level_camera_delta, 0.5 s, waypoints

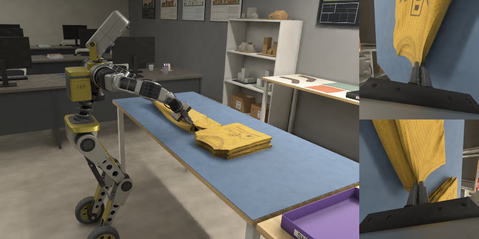R 78 579 1655, 58 75 32, 66 -66 35, 4. L -213 579 2200, 59 75 31, -66 67 -35, 4. Base. Camera 646, 1 32 95, 100 -3 0

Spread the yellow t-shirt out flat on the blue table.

R492516496500501500497 L488516494500500500498 B500500500
